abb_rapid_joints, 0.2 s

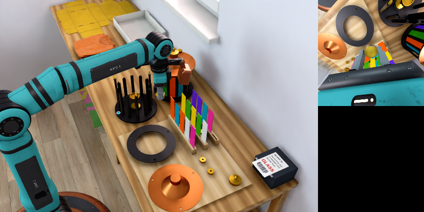R joints -2 -4 96 0 88 31, 614 17 234, 0 0 -100, 49 87 0, 37. Camera 84 -806 1072, 39 62 -68, 83 -56 -3
MoveAbsJ [-1.8,-4.2,96.5,-0.2,87.6,31.0], vmax, fine, tool0;
g_MoveTo 36.8;

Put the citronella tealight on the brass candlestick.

MoveAbsJ [-9.7,-3.9,94.7,0.2,89.0,42.9], vmax, fine, tool0;
g_MoveTo 30.8;
